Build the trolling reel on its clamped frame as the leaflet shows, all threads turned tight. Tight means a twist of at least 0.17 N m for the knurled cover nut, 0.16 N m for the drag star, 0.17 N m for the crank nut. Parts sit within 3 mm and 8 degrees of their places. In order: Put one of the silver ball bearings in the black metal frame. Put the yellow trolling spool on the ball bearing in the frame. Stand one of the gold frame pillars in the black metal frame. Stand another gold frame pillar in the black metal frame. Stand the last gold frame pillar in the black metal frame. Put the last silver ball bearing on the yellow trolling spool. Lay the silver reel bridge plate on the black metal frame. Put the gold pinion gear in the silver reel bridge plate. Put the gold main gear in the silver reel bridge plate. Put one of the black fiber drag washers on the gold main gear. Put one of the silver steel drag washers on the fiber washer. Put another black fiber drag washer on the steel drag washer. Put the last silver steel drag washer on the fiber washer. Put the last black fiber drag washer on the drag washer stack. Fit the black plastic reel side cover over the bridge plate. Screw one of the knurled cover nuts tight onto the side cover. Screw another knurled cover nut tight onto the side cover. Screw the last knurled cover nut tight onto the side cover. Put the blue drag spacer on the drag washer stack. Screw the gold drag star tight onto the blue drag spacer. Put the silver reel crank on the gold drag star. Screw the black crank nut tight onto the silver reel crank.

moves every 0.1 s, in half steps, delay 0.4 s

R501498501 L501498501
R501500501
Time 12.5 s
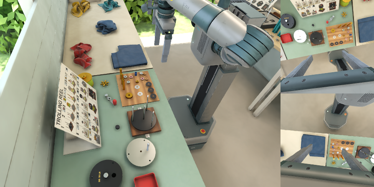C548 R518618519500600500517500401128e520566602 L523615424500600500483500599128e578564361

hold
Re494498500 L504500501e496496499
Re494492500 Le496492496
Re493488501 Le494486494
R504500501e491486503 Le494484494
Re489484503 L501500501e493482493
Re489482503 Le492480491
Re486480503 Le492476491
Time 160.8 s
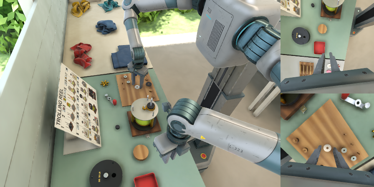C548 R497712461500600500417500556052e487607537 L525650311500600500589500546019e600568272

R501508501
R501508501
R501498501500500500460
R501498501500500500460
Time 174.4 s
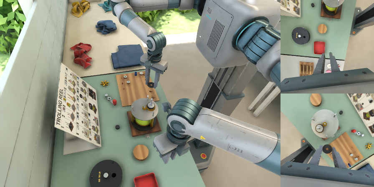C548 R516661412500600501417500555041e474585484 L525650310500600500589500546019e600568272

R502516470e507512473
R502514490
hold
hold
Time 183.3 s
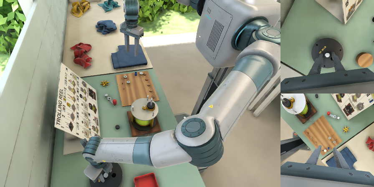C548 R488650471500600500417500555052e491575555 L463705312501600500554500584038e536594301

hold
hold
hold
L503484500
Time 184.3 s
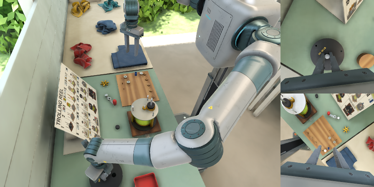C548 R488650471500600500417500555052e491575555 L463703312500600500554500584021e537593300

L562386607501496499500e516430482
L568392618501494499500e509436492
L572398623e503440500
L573404630501494499500e493444507
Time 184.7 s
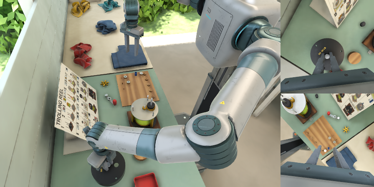C548 R488650471500600500417500555052e491574555 L468686322499600499552501585021e540580295

L575410631e486446517
L576412635501494499500
L579420635
L580424637501494499500
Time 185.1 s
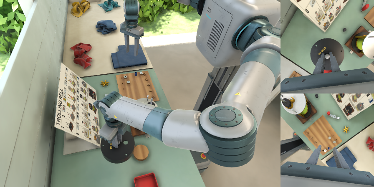C548 R488650471500600500417500555052e491575555 L479670341499600499550501587021e542570294

L580430640
L579440635501496499500
L573452627501496499500e441462566
L564472608
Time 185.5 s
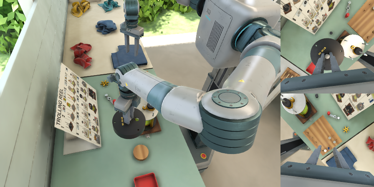C548 R488650471500600500417500555052e491575555 L491656363499600499547501588021e539561298

L551490587
L535508558501498499500
L521516533
L510514513
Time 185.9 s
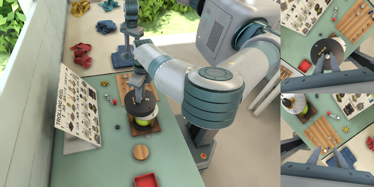C548 R488650471500600500417500555052e491575555 L503648384499600499545501589021e530555307

hold
hold
hold
hold
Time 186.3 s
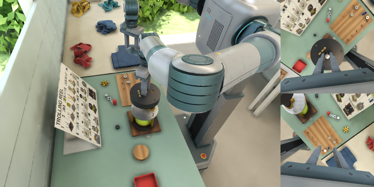C548 R488650471500600500417500555052e491575555 L507650391500600500544500590021e525556313

L503500500500498500500
L503504500500496500500
L504504499
L504504499
L504508499
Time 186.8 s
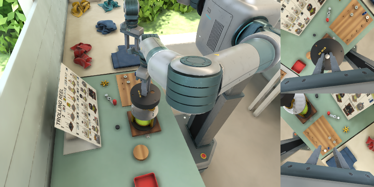C548 R488650471500600500417500555052e491575555 L507650391500600500544500590021e525556313

L503516500
L503528500
L501540499
L501554499
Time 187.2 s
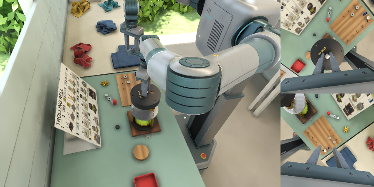C548 R488650471500600500417500555052e491575555 L507652391500600500543500590021e525557313

L501562499
L503558500
L504550499
L504536499e494524506
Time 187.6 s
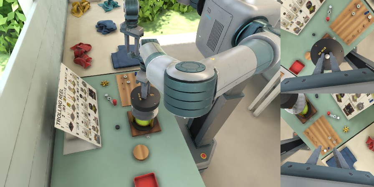C548 R488650471500600500417500555052e491575555 L507658391500600500543500590021e524562313

L503524500
L503512500
hold
hold
